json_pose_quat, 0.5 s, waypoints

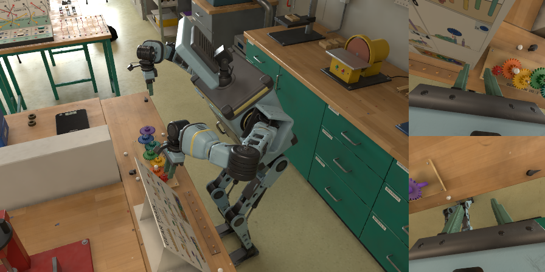R 342 -382 202, 1 0 -100, -15 -99 0, 60. L 464 179 142, 28 -1 -96, 0 -100 1, 32. Base. Camera 777 1168 1131, -34 -71 -62, -90 44 -1
{"right": {"position": [0.342, -0.382, 0.202], "rotation": [0.002, -0.997, 0.077, -0.005], "gripper": 0.060}, "left": {"position": [0.464, 0.179, 0.142], "rotation": [0.004, 0.990, 0.003, 0.143], "gripper": 0.032}, "base": [0.000, 0.000, 0.000]}

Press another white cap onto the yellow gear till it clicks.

{"right": {"rotation": [0.001, -0.997, 0.077, -0.005]}, "left": {"position": [0.455, 0.371, 0.113], "rotation": [0.000, 0.995, 0.061, 0.075]}}
